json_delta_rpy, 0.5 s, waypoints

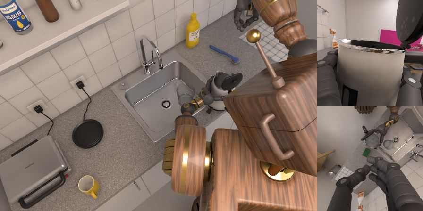R 665 42 1461, 0 0 -100, 0 100 0, 0, tips 0 -8 145, 23 2 146, 0 6 148, -23 2 146. L 637 67 1060, 64 -76 12, -77 -64 0, 120, tips 0 68 146, 23 -65 147, 0 -69 147, -23 -75 145. Camera -159 215 2133, 51 15 -85, 15 -99 -8

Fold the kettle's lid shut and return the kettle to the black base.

{"right": {"position": {"x": -0.6, "y": 1.9, "z": 0.5}, "rotation": {"roll": -0.1, "pitch": -0.1, "yaw": -0.1}, "thumb": {"thumb_x": 0.0, "thumb_y": 3.0, "thumb_z": -1.4}, "index": {"index_x": 0.0, "index_y": -0.1, "index_z": 0.0}, "middle": {"middle_x": 0.0, "middle_y": -4.1, "middle_z": -1.4}, "ring": {"ring_x": 0.0, "ring_y": -0.1, "ring_z": 0.0}}, "left": {"position": {"x": -1.7, "y": 1.6, "z": -0.4}, "rotation": {"roll": 0.1, "pitch": 0.0, "yaw": 0.1}, "grip": 0.83, "thumb": {"thumb_x": 0.0, "thumb_y": -33.5, "thumb_z": 3.9}, "index": {"index_x": 0.0, "index_y": 22.8, "index_z": 2.9}, "middle": {"middle_x": 0.0, "middle_y": 21.7, "middle_z": 4.9}, "ring": {"ring_x": 0.0, "ring_y": 11.4, "ring_z": 4.1}}}
